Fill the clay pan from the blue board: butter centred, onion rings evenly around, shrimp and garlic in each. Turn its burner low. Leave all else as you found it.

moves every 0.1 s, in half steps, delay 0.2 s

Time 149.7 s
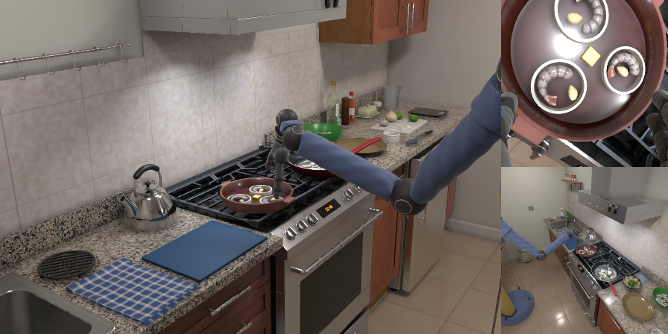C519 R523682743483595527493471595152t500408677i515590678m485590678e630668659

R522478461514512525500i500489499
R528486451510510519500t500509499i500490499m500491499e534536458
R531496446502512516500t500507499i500489499m500490499
R528500447496516516500t500506499i500488500m500489499
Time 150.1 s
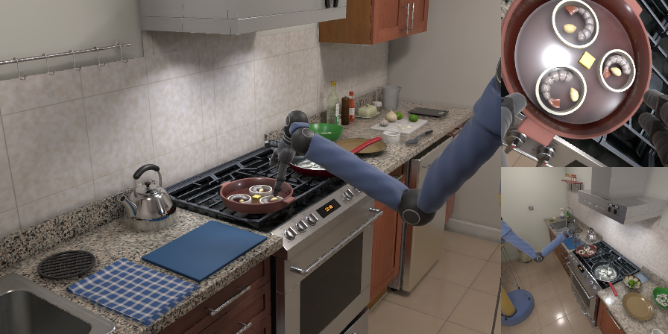C519 R525678738472589536504464593136t500420677i515578678m485578679e635674652

R528500447492516514500t500506500i500487500m500489500
R529498445493516512500t500507500i500487500m500488500
R529496445494514510500t500508500i500487500m500487500
R531498446494514510500t500508500i500487500m500488500
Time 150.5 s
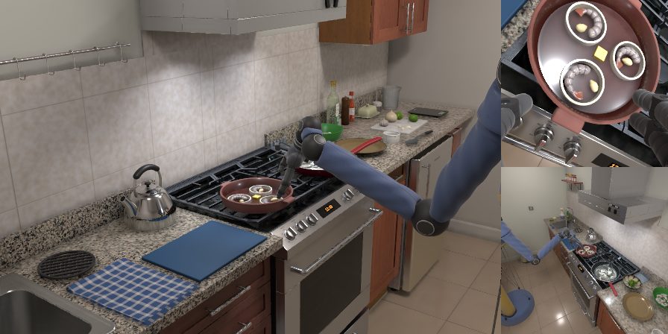C519 R531678727465586537518468593115t500428677i515564678m485565678e643680646

R529502445493514512500t500509500i500487500m500488500
R528508447492514514500t500509500i500488500m500488500
R526516448491514511500t500510500i500488500m500488500
R524522451491516511500t500510500i500488500m500488500
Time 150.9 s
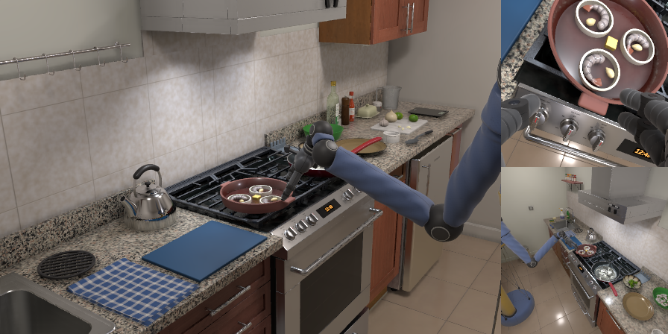C519 R537679716461585537531474592090t500438677i515549678m485551678e653684643

R524532458492516514500t500510500i500488500m500488500
R521540463492516514500t500512500i500488500m500488500
R515540467492514510500t500512500i500488500m500488500
R512540475494512509500t500512500i500489500m500488500e441514379
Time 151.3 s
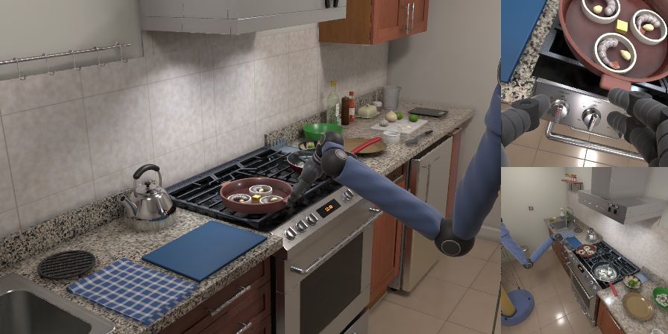C519 R541685707457583536543484589064t500449677i515535678m485537678e657690629

R512542481494512509500t500512500i500496500m500490500
R509542478494512509500t500512500i500496500m500495500e411494341
R510542480495512507500t500512500i500497500m500496500e421484349
R512544481494512509500t500505500i500499500m500499500e417470348
